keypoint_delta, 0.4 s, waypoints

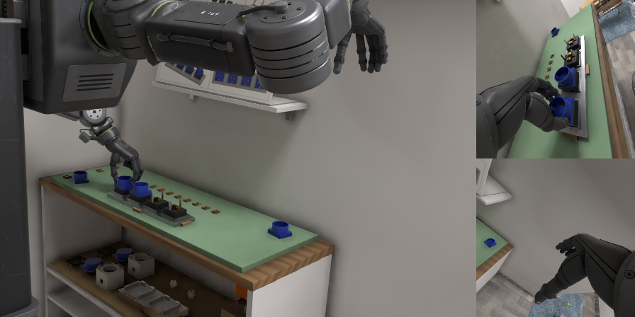R 213 94 1023, 0 100 0, 68 0 73, 81, tips 13 -10 103, 18 89 104, 3 90 105, -11 90 102, -24 88 86. L -284 481 1486, 0 100 3, -99 0 12, 34, tips 12 -14 104, 21 -61 105, 5 -60 104, -8 -36 47, -18 -35 42. Base. Camera 550, 2 26 97, 100 -6 0

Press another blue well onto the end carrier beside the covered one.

R502500505499500500499501500 L499497502516501496486500499t501479496i498509499m500509498r500501500l500500500 B500500500
